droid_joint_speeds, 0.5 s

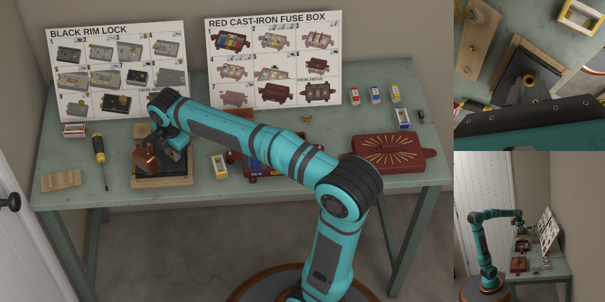R joints -70 -8 112 -2 71 -86, 249 489 72, 7 7 -100, -39 -91 -9, 25. Camera -770 -70 1521, 58 22 -78, 31 -95 -4

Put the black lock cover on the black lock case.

[0.00, -0.01, 0.02, 0.01, -0.01, 0.00, 1.00]
